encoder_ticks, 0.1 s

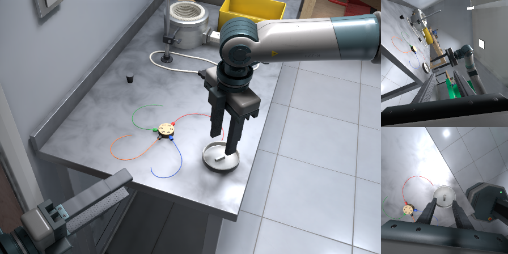R joints 98 27 -102 89 -83 82 -34, 661 -133 72, 0 0 -100, -100 -8 0, 50. L joints 20 38 -13 113 113 -53 -158, 575 131 154, 28 -96 0, -24 -7 97, 58. Torso joints 634. Camera 173 229 717, 61 -34 -71, -44 -90 6
3163,2357,887,3056,1107,2979,1658,50,2272,2481,1901,3334,3330,1448,246,58,634

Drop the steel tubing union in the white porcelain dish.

3202,2357,908,3050,1142,3021,1651,63,2272,2481,1901,3334,3330,1447,245,58,634
